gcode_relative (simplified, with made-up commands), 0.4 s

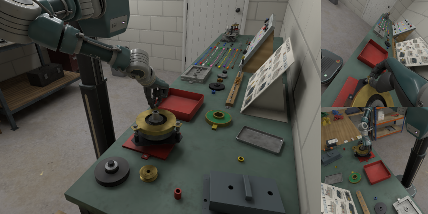R 380 -202 120, 0 0 -100, 11 99 0, 5, tips 16 37 124, 24 56 125, 6 58 125, -10 42 56, -22 42 51. Base. Camera 713 -848 534, -37 78 -51, 91 42 -2

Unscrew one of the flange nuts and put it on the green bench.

G91 G1 X0.3 Y0.5 Z-0.8 A0.0 B-0.2 C49.0 S0.0
